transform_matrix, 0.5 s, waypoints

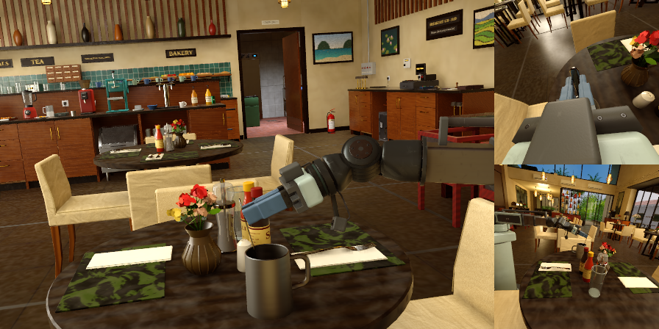R 383 -796 185, 59 -71 -37, -77 -64 0, 13. Camera 1006 -337 415, -79 -58 -18, -58 81 -7
matrix: 0.240 -0.767 0.595 0.383 -0.283 -0.642 -0.713 -0.796 0.929 0.003 -0.371 0.185; gripper: 0.013

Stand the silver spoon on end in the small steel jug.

matrix: 0.242 -0.767 0.594 0.383 -0.286 -0.641 -0.712 -0.796 0.927 0.003 -0.375 0.163; gripper: 0.034
